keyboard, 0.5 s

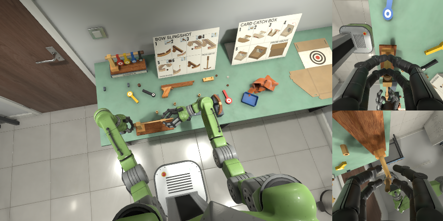R 0 1069 249, -88 38 -30, 17 -34 -92, 24, tips 18 -20 147, 18 20 147, -18 20 146, -18 -20 146. L -214 1051 213, 27 96 5, -18 0 98, 0, tips 19 6 146, 18 -7 146, -18 -8 146, -18 4 146. Base. Camera 2052, 0 96 28, 100 0 0

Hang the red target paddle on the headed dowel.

R> d75 r26 w32 e2 l2 z36 thumb 0 -17 0 index 0 19 0 middle 0 19 0 ring 0 -18 0
